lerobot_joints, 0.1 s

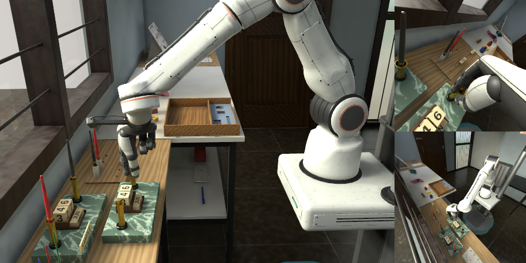R joints -12 24 104 -64 69 94, 630 -15 87, -1 0 -100, 26 -97 0, 0, tips 15 54 176, 37 72 178, 12 80 177, -14 59 88, -31 58 79. Torso joints 478. Base. Camera 458 903 592, -2 -92 -39, -100 2 -1
{"j1.pos": -11.8, "j2.pos": 24.4, "j3.pos": 104.3, "j4.pos": -63.6, "j5.pos": 68.6, "j6.pos": 94.5, "grip.pos": 0, "thumb_x.pos": 15.1, "thumb_y.pos": 54.4, "thumb_z.pos": 175.8, "index_x.pos": 36.7, "index_y.pos": 71.8, "index_z.pos": 177.8, "middle_x.pos": 11.7, "middle_y.pos": 80.4, "middle_z.pos": 177.2, "ring_x.pos": -13.8, "ring_y.pos": 59.2, "ring_z.pos": 87.7, "little_x.pos": -30.9, "little_y.pos": 58.1, "little_z.pos": 79.4, "t1.pos": 478.3, "forward.pos": 0.0, "left.pos": 0.0, "turn_left.pos": 0.0}

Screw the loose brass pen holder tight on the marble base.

{"j1.pos": -11.8, "j2.pos": 24.4, "j3.pos": 104.3, "j4.pos": -63.6, "j5.pos": 68.6, "j6.pos": 94.5, "grip.pos": 0, "thumb_x.pos": 23.1, "thumb_y.pos": 64.5, "thumb_z.pos": 172.8, "index_x.pos": 33.8, "index_y.pos": 70.8, "index_z.pos": 176.8, "middle_x.pos": 10.5, "middle_y.pos": 72.0, "middle_z.pos": 173.8, "ring_x.pos": -14.0, "ring_y.pos": 59.1, "ring_z.pos": 86.9, "little_x.pos": -30.5, "little_y.pos": 58.1, "little_z.pos": 79.5, "t1.pos": 478.3, "forward.pos": 0.0, "left.pos": 0.0, "turn_left.pos": 0.0}
